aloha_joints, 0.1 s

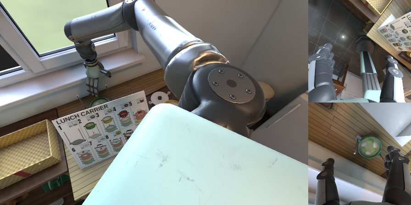R joints 95 41 -121 65 -67 14 20, 622 -401 996, 0 -1 -100, -10 99 -1, 126, tips 0 -76 145, 23 74 147, 0 74 147, -23 74 147. L joints 149 32 -124 115 -72 44 -105, 453 178 1316, 0 0 -100, 0 -100 0, 126, tips 0 76 145, 23 -74 147, 0 -74 147, -23 -74 147. Torso joints 881. Base. Head -60 54. Camera 93 -63 1598, 29 -51 -81, -87 -50 0
[2.594, 0.564, -2.164, 2.008, -1.252, 0.762, -1.832, 1.00, 0.000, 0.076, 0.145, 0.023, -0.074, 0.147, 0.000, -0.074, 0.147, -0.023, -0.074, 0.147, 1.665, 0.710, -2.107, 1.134, -1.164, 0.247, 0.356, 1.00, 0.000, -0.076, 0.145, 0.023, 0.074, 0.147, 0.000, 0.074, 0.147, -0.023, 0.074, 0.147, 0.881, 0.000, 0.000, 0.000, -1.046, 0.944]

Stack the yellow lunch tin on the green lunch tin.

[2.595, 0.564, -2.165, 2.008, -1.252, 0.761, -1.833, 1.00, 0.000, 0.076, 0.145, 0.023, -0.074, 0.147, 0.000, -0.074, 0.147, -0.023, -0.074, 0.147, 1.692, 0.836, -2.142, 1.222, -1.143, 0.222, 0.287, 1.00, 0.000, -0.077, 0.145, 0.023, 0.073, 0.147, 0.000, 0.073, 0.147, -0.023, 0.074, 0.147, 0.881, 0.000, 0.000, 0.000, -1.046, 0.944]
